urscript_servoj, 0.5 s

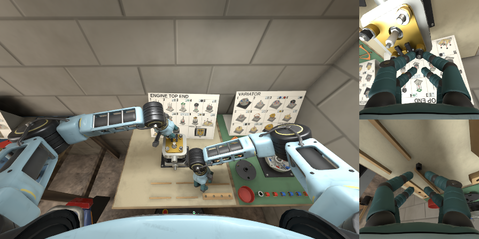R joints 65 27 -116 108 -114 81 -54, 256 -129 848, -20 -28 -94, 82 -58 0, 21, tips 18 -19 131, 19 19 131, -19 18 131, -19 -19 131. L joints 68 36 -83 116 -125 80 150, 447 52 1024, 30 -14 -94, 35 94 -2, 11, tips 19 14 131, 19 -14 131, -19 -12 131, -19 12 131. Torso joints 832. Base. Head 0 52. Camera 129 0 1526, 62 0 -79, 0 -100 0
servoj([1.1312, 0.4657, -2.0249, 1.8807, -1.9817, 1.4056, -0.9379]) # right
rq_move(206) # right
set_thumb([0.018, -0.019, 0.131]) # right
set_index([0.019, 0.019, 0.131]) # right
set_middle([-0.019, 0.018, 0.131]) # right
set_ring([-0.019, -0.019, 0.131]) # right
servoj([1.1782, 0.6338, -1.4561, 2.0306, -2.1878, 1.4026, 2.6122]) # left
rq_move(229) # left
set_thumb([0.019, 0.014, 0.131]) # left
set_index([0.019, -0.014, 0.131]) # left
set_middle([-0.019, -0.012, 0.131]) # left
set_ring([-0.019, 0.012, 0.131]) # left
set_torso([0.832])
set_base([0.000, 0.000, 0.0000])
set_head([-0.0010, 0.9010])

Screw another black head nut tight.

servoj([1.1311, 0.4663, -2.0254, 1.8823, -1.9828, 1.4055, -0.9366]) # right
rq_move(207) # right
set_ring([-0.019, -0.018, 0.131]) # right
servoj([1.1718, 0.6199, -1.4544, 2.0355, -2.2193, 1.4367, 2.7070]) # left
rq_move(255) # left
set_thumb([0.019, 0.008, 0.129]) # left
set_index([0.019, -0.005, 0.128]) # left
set_middle([-0.019, -0.004, 0.128]) # left
set_ring([-0.019, 0.004, 0.128]) # left
set_base([0.000, 0.000, -0.0001])
